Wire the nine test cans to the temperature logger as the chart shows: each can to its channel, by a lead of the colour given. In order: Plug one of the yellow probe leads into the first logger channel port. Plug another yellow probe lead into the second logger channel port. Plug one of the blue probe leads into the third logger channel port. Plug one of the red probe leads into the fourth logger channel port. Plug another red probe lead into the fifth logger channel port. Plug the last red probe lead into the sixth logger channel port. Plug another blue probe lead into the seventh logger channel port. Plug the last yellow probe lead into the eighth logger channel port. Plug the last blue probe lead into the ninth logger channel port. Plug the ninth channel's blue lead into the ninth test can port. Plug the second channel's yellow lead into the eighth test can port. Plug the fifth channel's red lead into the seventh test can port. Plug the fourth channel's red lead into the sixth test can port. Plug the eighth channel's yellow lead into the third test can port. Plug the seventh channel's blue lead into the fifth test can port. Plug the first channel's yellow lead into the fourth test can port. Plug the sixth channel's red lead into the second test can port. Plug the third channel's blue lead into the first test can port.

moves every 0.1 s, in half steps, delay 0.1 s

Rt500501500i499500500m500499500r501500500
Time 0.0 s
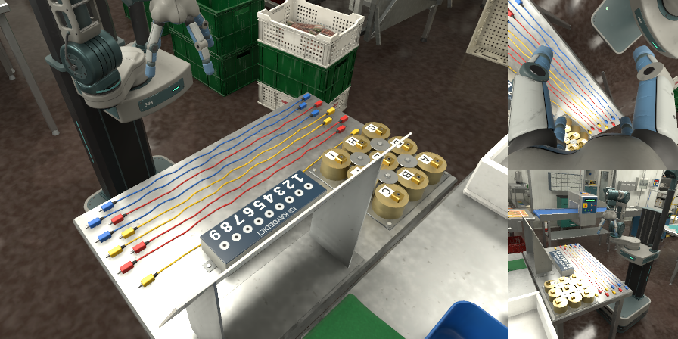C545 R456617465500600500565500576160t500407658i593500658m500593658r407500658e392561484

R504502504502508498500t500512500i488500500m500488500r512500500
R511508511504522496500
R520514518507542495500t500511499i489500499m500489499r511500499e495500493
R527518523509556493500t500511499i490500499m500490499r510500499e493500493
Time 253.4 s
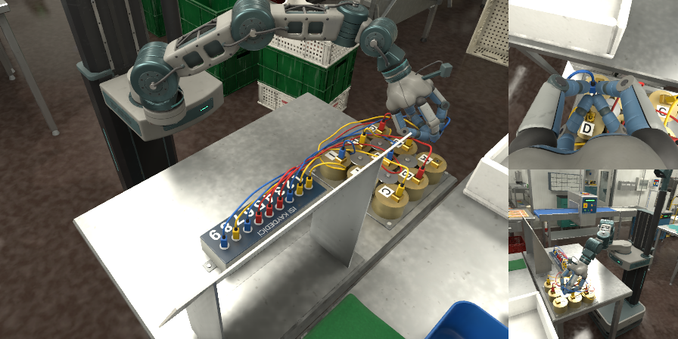C545 R606653431554576463416546472012t500480657i518500656m500511653r488500653e502600464

R515532474t500507497m500498499
R508526487500500500500t500506498i491500496m500499500r502500500
R501518494
R500512498m500498499
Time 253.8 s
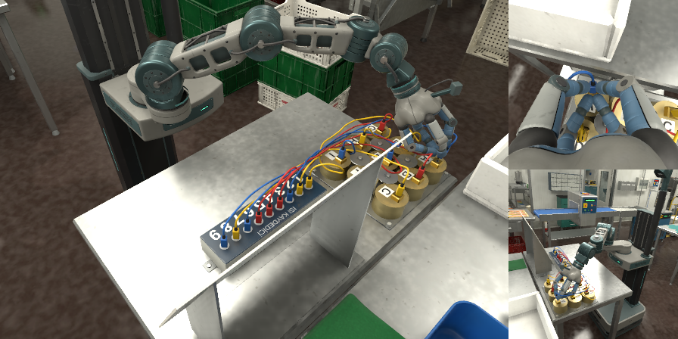C545 R608659426553577464415545472012t500480657i518500657m500511654r488500654e504603462

R498510498i490500496r502500499
R500510500t500508497i487500495m500495498r505500498
Rt500510496i485500493m500493497r507500497
R498508502505500507500t500511494i483500491m500491495r509500495
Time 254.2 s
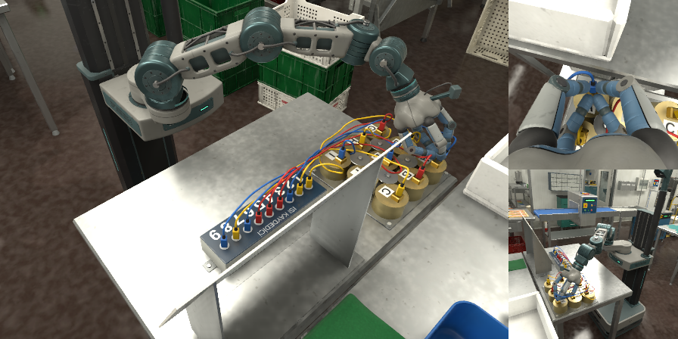C545 R608660426553576464415546472010t500481657i518500657m500510653r489500654e504603462

R496508504510498515500t500513494i480500490m500489494r511500494
R496508504514498520500t500514493i478500488m500488493r512500493
R496508504514500522500t500514493i477500487m500487492r513500492
R496510502515500524500
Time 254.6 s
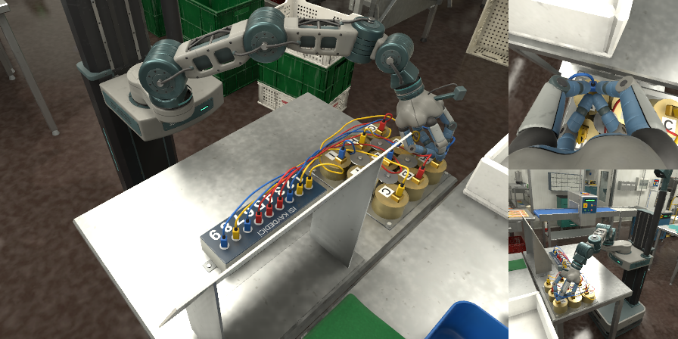C545 R608660426546583469412540475008t500481657i518500657m500509653r490500653e509604461

R498512502515500524500
R498512502510500517500
hold
hold
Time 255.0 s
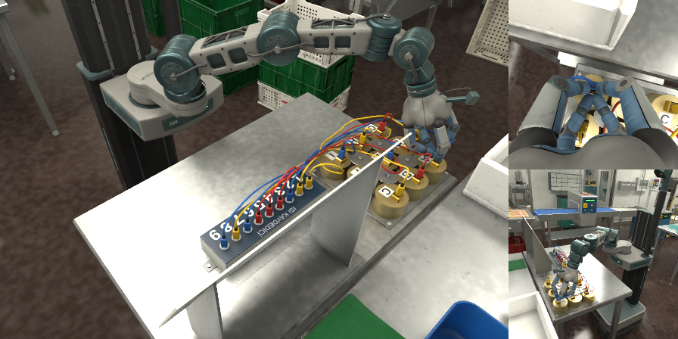C545 R607660427536590476408531477008t500481657i517500657m500509653r490500653e516606463

hold
R498516502
R496518502t500521488i469500480m500479485r522500485
R496522502t500524486i465500476m500475482r525500481
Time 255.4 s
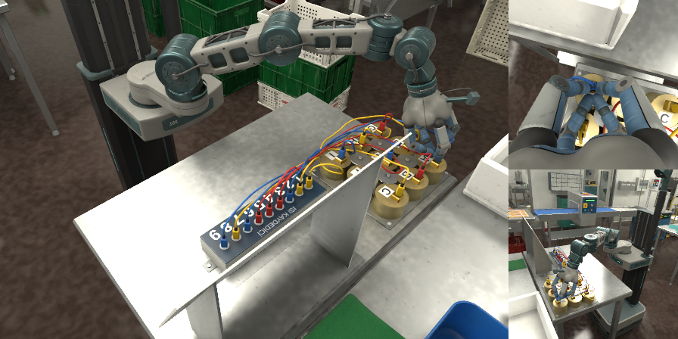C545 R607661427536590476408531477008t500481656i517500657m500509653r490500653e516606463

R498524502i465500475m500475481r526500481
R498526502
R498522502
R498522502
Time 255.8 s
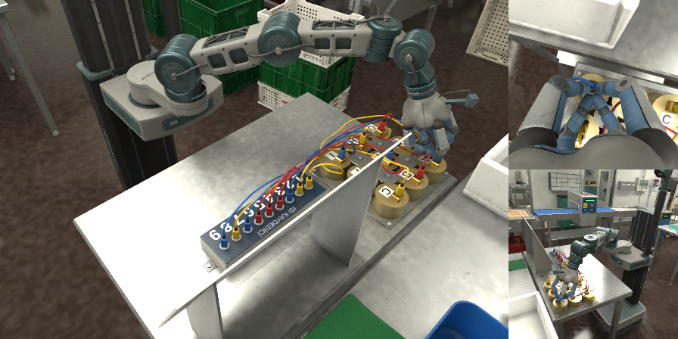C545 R607662427536590475408531477006t500482656i517500656m500508652r491500653e515606462

hold
hold
R498516502t500521488i468500479m500479485r522500484
R498512502t500510495i483500490m500493495r508500494
R498510502t500498500i501500499m500511503r491500502
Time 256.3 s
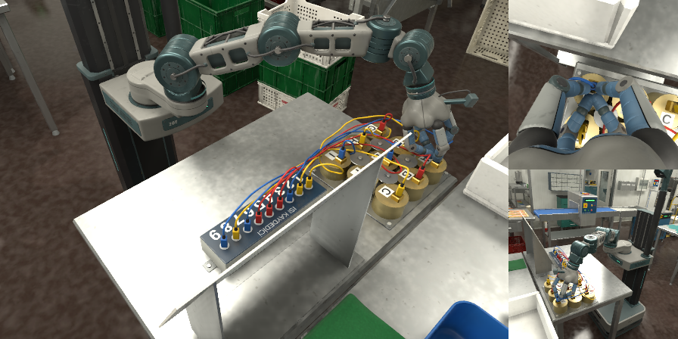C545 R607662427536590476408531477007t500482656i517500656m500508653r490500653e515606462

Rt500493501i508500501m500517505r485500504
R500508500t500493501i508500501r484500504
Rt500494501i507500501m500511503r486500504
R500498502i503500501m500507502r490500503
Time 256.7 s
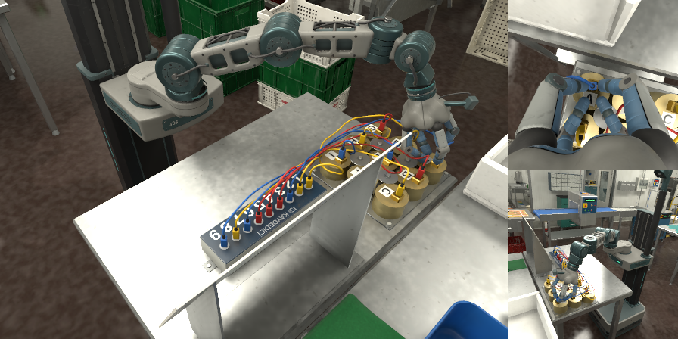C545 R607663427535591476407530478029t500475657i525500657m500523657r474500657e516607462

Rt500497501i501500500
R500498500i499500500r497500501
R500494500t500499501r500500501
R500484500r502500500
